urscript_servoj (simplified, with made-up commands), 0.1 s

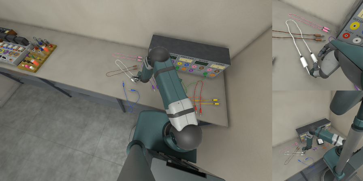R joints -32 70 100 -27 39, 518 330 878, -10 38 -92, 99 4 -10, 15, tips 17 26 106, 17 68 108, 6 43 74. Torso joints 850. Base. Camera -2 189 1778, 40 11 -91, 26 -96 0
servoj([-0.5661, 1.2158, 1.7375, -0.4684, 0.6813])
rq_move(215)
set_thumb([0.017, 0.026, 0.106])
set_index([0.017, 0.068, 0.108])
set_middle([0.006, 0.043, 0.074])
set_torso([0.850])
set_base([0.000, 0.000, 0.0000])

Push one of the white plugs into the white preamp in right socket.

servoj([-0.5692, 1.2645, 1.6479, -0.4246, 0.6709])
set_thumb([0.017, 0.025, 0.106])
set_base([0.000, 0.000, 0.0001])
